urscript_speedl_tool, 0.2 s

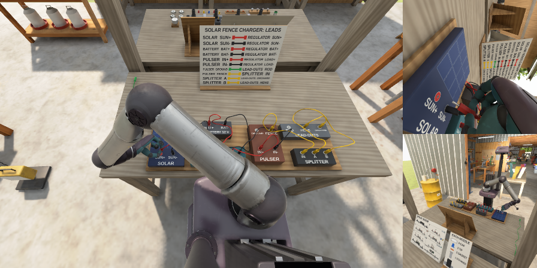R -169 697 287, 78 62 -14, 16 2 99, 0, tips 17 36 106, 19 57 107, 7 45 63, -10 43 56, -22 41 51. Base. Head 0 62. Camera 1642, 0 88 47, 100 0 0

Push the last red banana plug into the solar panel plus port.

speedl(in_tool([0.044, 0.017, 0.056, 0.00, 0.00, 0.00]), a=5)
rq_move(255)
set_thumb([0.000, 0.000, 0.000])
set_index([0.000, 0.000, 0.000])
set_middle([0.000, 0.000, 0.000])
set_ring([0.000, 0.000, 0.000])
set_little([0.000, 0.000, 0.000])
set_base([0.000, 0.000, 0.00])
set_head([0.00, 0.00])
